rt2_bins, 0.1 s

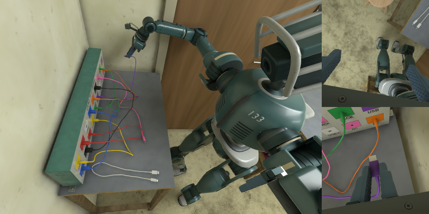R 377 -600 196, 47 -12 -87, -26 -97 0, 15. L 339 279 445, 0 0 -100, 0 -100 0, 110. Base. Camera 560 215 740, -33 -56 -76, -93 34 15

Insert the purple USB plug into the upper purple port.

0 146 120 119 128 128 128 255 128 128 128 128 128 128 0 128 128 128
